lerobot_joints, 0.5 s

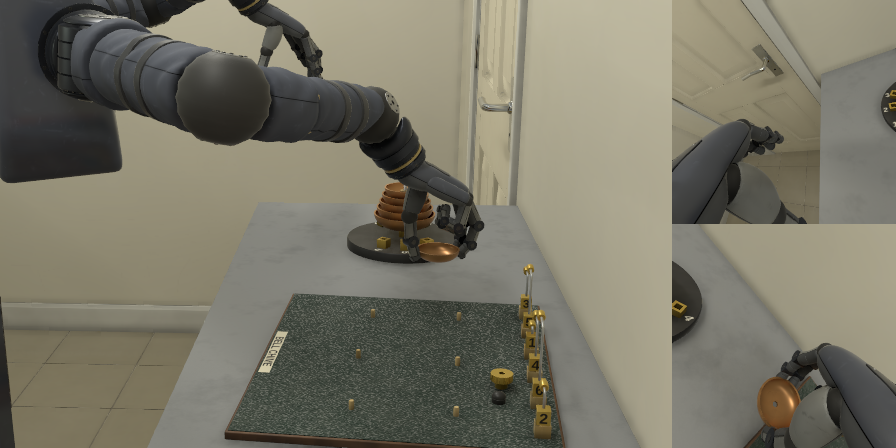R joints 85 87 -98 121 51 -55 59, 472 -402 76, 1 0 -100, 98 -19 1, 50, tips 15 14 124, 24 79 126, 6 79 126, -10 42 57, -22 42 51. L joints 94 39 -74 123 65 -99 78, 484 105 247, 0 0 -100, -100 0 0, 96, tips 15 12 123, 21 -106 124, 4 -106 125, -13 -107 122, -28 -104 102. Torso joints 700. Base. Camera -248 -1460 491, 45 85 -29, 88 -47 0
{"right_j1.pos": 85.0, "right_j2.pos": 87.3, "right_j3.pos": -98.4, "right_j4.pos": 121.4, "right_j5.pos": 50.8, "right_j6.pos": -55.0, "right_j7.pos": 58.7, "right_grip.pos": 52, "right_thumb_x.pos": 14.8, "right_thumb_y.pos": 13.9, "right_thumb_z.pos": 124.4, "right_index_x.pos": 24.0, "right_index_y.pos": 78.8, "right_index_z.pos": 125.6, "right_middle_x.pos": 6.4, "right_middle_y.pos": 78.6, "right_middle_z.pos": 125.6, "right_ring_x.pos": -10.3, "right_ring_y.pos": 41.6, "right_ring_z.pos": 56.5, "right_little_x.pos": -21.8, "right_little_y.pos": 41.6, "right_little_z.pos": 50.9, "left_j1.pos": 93.8, "left_j2.pos": 38.9, "left_j3.pos": -73.8, "left_j4.pos": 122.6, "left_j5.pos": 65.5, "left_j6.pos": -98.6, "left_j7.pos": 78.2, "left_grip.pos": 100, "left_thumb_x.pos": 15.1, "left_thumb_y.pos": 12.0, "left_thumb_z.pos": 123.1, "left_index_x.pos": 21.1, "left_index_y.pos": -105.7, "left_index_z.pos": 124.2, "left_middle_x.pos": 4.0, "left_middle_y.pos": -106.2, "left_middle_z.pos": 125.3, "left_ring_x.pos": -12.5, "left_ring_y.pos": -106.9, "left_ring_z.pos": 121.6, "left_little_x.pos": -28.1, "left_little_y.pos": -104.4, "left_little_z.pos": 102.2, "t1.pos": 699.9, "forward.pos": 0.0, "left.pos": 0.0, "turn_left.pos": 0.0}

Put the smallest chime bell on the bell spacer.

{"right_j1.pos": 94.0, "right_j2.pos": 68.8, "right_j3.pos": -99.2, "right_j4.pos": 122.3, "right_j5.pos": 52.9, "right_j6.pos": -70.2, "right_j7.pos": 72.3, "right_grip.pos": 36, "right_thumb_x.pos": 15.2, "right_thumb_y.pos": 26.1, "right_thumb_z.pos": 123.3, "right_index_x.pos": 22.8, "right_index_y.pos": 73.8, "right_index_z.pos": 125.1, "right_middle_x.pos": 6.4, "right_middle_y.pos": 72.5, "right_middle_z.pos": 124.5, "right_ring_x.pos": -10.2, "right_ring_y.pos": 43.5, "right_ring_z.pos": 55.6, "right_little_x.pos": -21.4, "right_little_y.pos": 41.7, "right_little_z.pos": 50.6, "left_j1.pos": 93.8, "left_j2.pos": 39.0, "left_j3.pos": -73.8, "left_j4.pos": 122.6, "left_j5.pos": 65.5, "left_j6.pos": -98.5, "left_j7.pos": 78.2, "left_grip.pos": 100, "left_thumb_x.pos": 15.1, "left_thumb_y.pos": 12.0, "left_thumb_z.pos": 123.1, "left_index_x.pos": 21.1, "left_index_y.pos": -105.7, "left_index_z.pos": 124.2, "left_middle_x.pos": 4.0, "left_middle_y.pos": -106.2, "left_middle_z.pos": 125.3, "left_ring_x.pos": -12.5, "left_ring_y.pos": -106.9, "left_ring_z.pos": 121.6, "left_little_x.pos": -28.1, "left_little_y.pos": -104.4, "left_little_z.pos": 102.2, "t1.pos": 699.7, "forward.pos": 0.0, "left.pos": 0.0, "turn_left.pos": 0.0}
